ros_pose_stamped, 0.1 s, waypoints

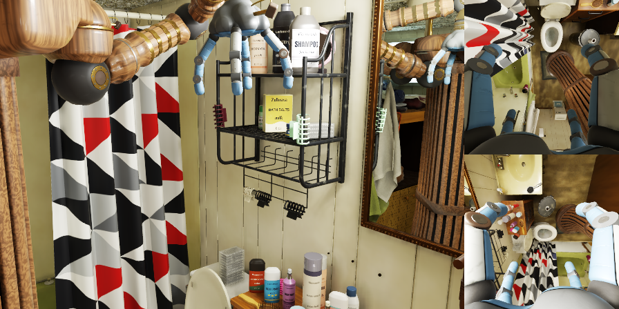R 108 -617 1674, 2 -7 -100, 2 100 -7, 179, tips 0 -99 179, 99 0 179, 0 99 179, -99 0 179. L 587 -25 1727, 0 0 -100, 0 -100 0, 195, tips 0 110 179, 110 0 179, 0 -110 179, -110 0 179. Camera -824 -712 1701, 97 12 -20, 13 -99 0
right_pose: {position: {x: 0.1081, y: -0.6171, z: 1.6737}, orientation: {x: 0.007, y: 0.999, z: -0.036, w: 0.008}}
right_gripper: {position: 0.1786}
right_thumb: {thumb_x: 0.0000, thumb_y: -0.0989, thumb_z: 0.1792}
right_index: {index_x: 0.0993, index_y: 0.0000, index_z: 0.1793}
right_middle: {middle_x: 0.0000, middle_y: 0.0992, middle_z: 0.1793}
right_ring: {ring_x: -0.0992, ring_y: 0.0000, ring_z: 0.1793}
left_pose: {position: {x: 0.5868, y: -0.0255, z: 1.7267}, orientation: {x: -1.000, y: 0.000, z: 0.001, w: 0.002}}
left_gripper: {position: 0.1954}
left_thumb: {thumb_x: 0.0000, thumb_y: 0.1098, thumb_z: 0.1788}
left_index: {index_x: 0.1098, index_y: 0.0000, index_z: 0.1788}
left_middle: {middle_x: 0.0000, middle_y: -0.1097, middle_z: 0.1789}
left_ring: {ring_x: -0.1098, ring_y: 0.0000, ring_z: 0.1788}

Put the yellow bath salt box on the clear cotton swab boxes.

right_pose: {position: {x: 0.1609, y: -0.6196, z: 1.6813}, orientation: {x: 0.032, y: 0.990, z: -0.132, w: 0.025}}
right_gripper: {position: 0.1596}
right_thumb: {thumb_x: 0.0000, thumb_y: -0.0919, thumb_z: 0.1792}
right_index: {index_x: 0.0857, index_y: 0.0000, index_z: 0.1793}
right_middle: {middle_x: 0.0000, middle_y: 0.0857, middle_z: 0.1793}
right_ring: {ring_x: -0.0856, ring_y: 0.0000, ring_z: 0.1793}
left_pose: {position: {x: 0.5879, y: -0.0243, z: 1.7261}, orientation: {x: -1.000, y: 0.000, z: 0.001, w: 0.001}}
